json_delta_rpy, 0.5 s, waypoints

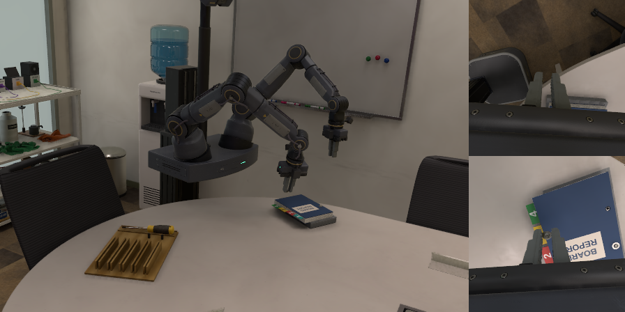R 476 -15 117, -22 10 -97, 52 86 -2, 13. L 485 305 200, 0 0 -100, 95 -30 0, 12. Base. Camera 1500 -1588 836, -61 73 -30, 76 65 5

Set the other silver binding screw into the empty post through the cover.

{"right": {"position": {"x": 32.5, "y": 105.7, "z": -34.8}, "rotation": {"roll": -5.5, "pitch": -11.8, "yaw": 13.1}, "grip": 0.08}, "left": {"position": {"x": 0.0, "y": 0.7, "z": -0.2}}, "base": {"forward": -0.2, "left": 0.0, "turn_left": 0.0}}
